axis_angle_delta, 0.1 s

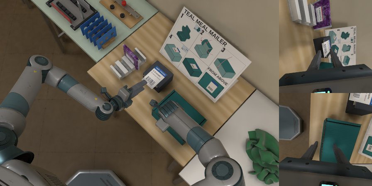R 622 -35 97, 14 0 -99, 99 -2 14, 67. L 667 194 100, 92 0 -40, 40 0 92, 38. Base. Camera 291 -187 1333, 25 27 -93, 71 -70 -1

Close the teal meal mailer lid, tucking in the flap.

right position: -0.1 0.0 -0.6; rotation: 0.34 0.94 0.04 0.3; gripper: 6.6
left position: 0.0 0.0 0.0; rotation: -0.72 -0.56 0.40 0.1
base: 0.0 0.0 0.0
